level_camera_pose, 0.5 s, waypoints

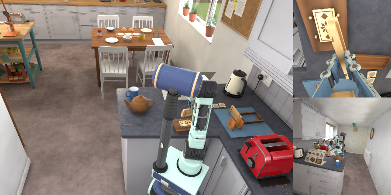R 399 970 1209, 28 95 12, -40 0 92, 13. Base. Camera 2020, 4 59 80, 100 -7 0
R600742552528595512460500592013 B500500500

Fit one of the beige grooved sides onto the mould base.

R590750550532594506478501598000
